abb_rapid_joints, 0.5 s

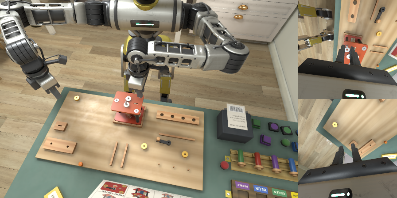R joints 117 67 -104 108 -77 98 -100, 402 -322 185, 0 0 -100, 64 77 0, 24. L joints 100 16 -84 103 101 -96 -12, 367 1 173, 0 1 -100, 99 -17 0, 16. Torso joints 342. Base. Camera 758 60 742, -53 -4 -84, -7 100 0
T_ROB_R: MoveAbsJ [116.7,67.4,-103.6,107.6,-77.0,97.6,-100.0], vmax, fine, tool0;
T_ROB_R: g_MoveTo 24.0;
T_ROB_L: MoveAbsJ [100.0,16.0,-84.3,102.9,101.2,-96.3,-11.8], vmax, fine, tool0;
T_ROB_L: g_MoveTo 16.0;
Set_torso [341.7];
Set_base [0.0,0.0,0.0];

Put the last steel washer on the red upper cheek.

T_ROB_R: MoveAbsJ [116.7,67.4,-103.6,107.7,-77.0,97.6,-100.0], vmax, fine, tool0;
T_ROB_L: MoveAbsJ [98.1,16.0,-85.8,103.7,99.1,-94.8,-11.5], vmax, fine, tool0;
T_ROB_L: g_MoveTo 6.8;
Set_base [-0.1,0.0,0.0];
